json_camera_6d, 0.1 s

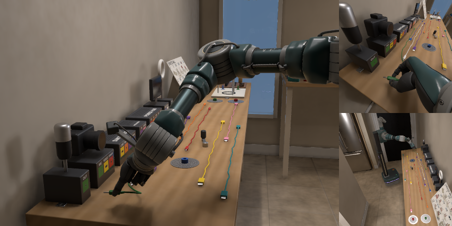R -132 197 940, -50 84 23, 7 -23 97, 1, tips 18 34 124, 17 56 125, 6 45 62, -10 43 56, -22 42 51. Base. Camera 454, -2 -97 -23
{"arm": {"position": [-0.132, 0.197, 0.940], "rotation": [-0.863, -0.501, -0.055, 0.069, -0.225, 0.972], "gripper": 0.001, "thumb": [0.018, 0.034, 0.124], "index": [0.017, 0.056, 0.125], "middle": [0.006, 0.045, 0.062], "ring": [-0.010, 0.043, 0.056], "little": [-0.022, 0.042, 0.051]}, "base": [0.000, 0.000, 0.000]}

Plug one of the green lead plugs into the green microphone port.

{"arm": {"position": [-0.139, 0.192, 0.956], "rotation": [-0.836, -0.529, 0.147, 0.301, -0.218, 0.929], "gripper": 0.000, "thumb": [0.018, 0.055, 0.116], "index": [0.019, 0.037, 0.116], "middle": [0.006, 0.045, 0.062], "ring": [-0.011, 0.043, 0.055], "little": [-0.021, 0.041, 0.051]}, "base": [0.000, 0.000, 0.000]}
